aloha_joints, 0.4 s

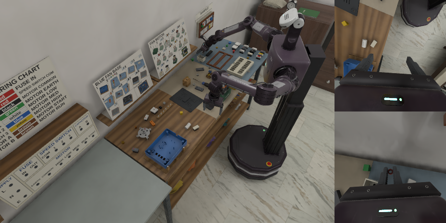R joints 82 64 -124 56 -13 5 113, 621 -617 53, 63 -16 -76, -25 -97 0, 14. L joints 126 50 -127 104 -77 20 33, 481 278 238, 0 0 -100, -96 27 0, 96. Torso joints 760. Base. Camera 555 1332 1440, 14 -64 -76, -99 -14 -6
[2.202, 0.875, -2.214, 1.813, -1.344, 0.343, 0.571, 0.87, 1.434, 1.116, -2.170, 0.979, -0.225, 0.092, 1.966, 0.13, 0.760, 0.000, 0.000, 0.000]

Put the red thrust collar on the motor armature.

[2.201, 0.874, -2.214, 1.811, -1.343, 0.343, 0.571, 0.87, 1.612, 1.265, -2.139, 1.317, -0.362, 0.007, 1.781, 0.00, 0.760, 0.000, 0.000, 0.000]
